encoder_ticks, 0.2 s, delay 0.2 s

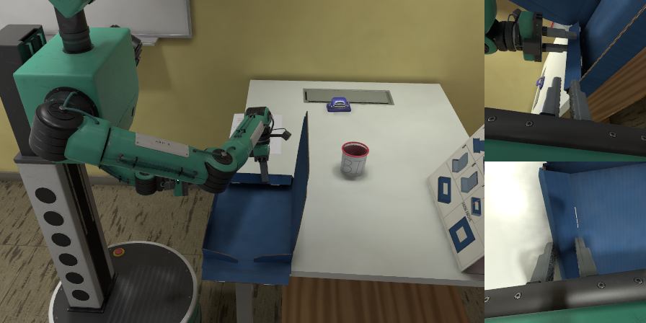R joints 64 -11 -90 66 54 -99 78, 543 139 43, 14 -29 -95, -1 -96 29, 28. L joints -35 1 -38 117 -105 -53 13, 352 102 64, 94 33 -10, -1 -27 -96, 13. Torso joints 627. Base. Camera 591 -1124 1030, -8 80 -59, 100 8 -2
2779,1928,1020,2802,2659,924,2931,28,1649,2055,1617,3374,854,1442,2201,13,627,0,0,2048

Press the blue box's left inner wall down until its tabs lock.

2761,1994,1041,2884,2650,998,2950,27,1649,2054,1617,3376,855,1443,2199,13,627,0,0,2048
